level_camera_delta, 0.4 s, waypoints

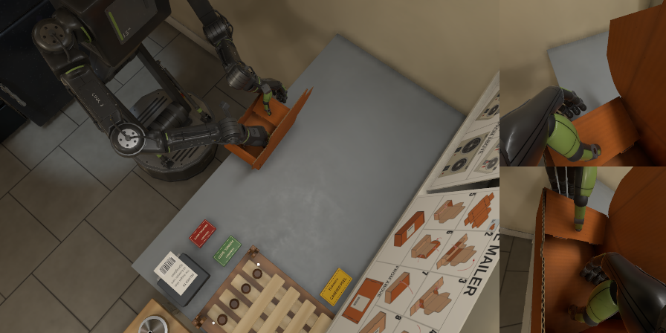R 45 1163 486, -5 100 -2, 94 6 34, 52, tips 15 14 124, 21 81 125, 4 80 125, -13 81 122, -27 83 109. L 131 1122 618, 30 89 -36, -70 -6 -71, 62, tips 17 -3 124, 21 -80 125, 4 -80 125, -13 -81 122, -27 -82 109. Base. Camera 1982, 3 95 32, 100 -3 0

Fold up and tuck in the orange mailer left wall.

R494515498497500505501t500500500i500501501m500500501r500500500 L500512504504498497490t498498500i500508500m500508500r500508500l500508500 B500500500
